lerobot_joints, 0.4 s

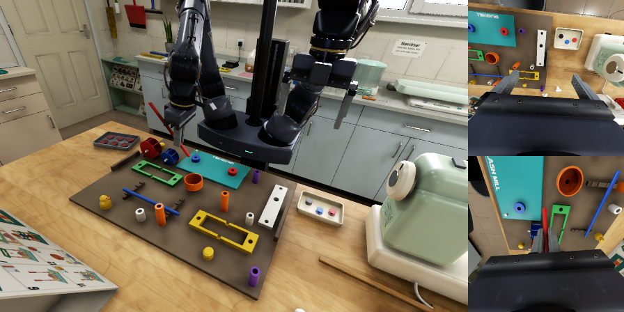R joints -40 35 -19 91 -18 67 112, 465 -83 139, 2 -15 -99, 99 16 0, 9. L joints -9 15 -2 71 -19 96 5, 459 274 311, 0 0 -100, 0 100 0, 110. Torso joints 502. Base. Camera 935 299 491, -77 -31 -56, -42 90 7
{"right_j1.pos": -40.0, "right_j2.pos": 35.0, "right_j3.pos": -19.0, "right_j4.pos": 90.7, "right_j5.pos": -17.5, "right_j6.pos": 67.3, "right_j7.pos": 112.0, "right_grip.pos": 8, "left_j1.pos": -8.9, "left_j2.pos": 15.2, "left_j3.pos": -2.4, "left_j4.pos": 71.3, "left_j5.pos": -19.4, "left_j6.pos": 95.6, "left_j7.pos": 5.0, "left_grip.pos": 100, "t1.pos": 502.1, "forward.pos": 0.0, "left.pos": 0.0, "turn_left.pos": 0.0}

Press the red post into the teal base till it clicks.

{"right_j1.pos": -55.5, "right_j2.pos": 46.3, "right_j3.pos": -18.8, "right_j4.pos": 86.5, "right_j5.pos": -25.0, "right_j6.pos": 77.0, "right_j7.pos": 127.9, "right_grip.pos": 0, "left_j1.pos": -8.9, "left_j2.pos": 15.2, "left_j3.pos": -2.4, "left_j4.pos": 71.3, "left_j5.pos": -19.4, "left_j6.pos": 95.6, "left_j7.pos": 5.0, "left_grip.pos": 100, "t1.pos": 501.9, "forward.pos": 0.1, "left.pos": 0.0, "turn_left.pos": 0.0}
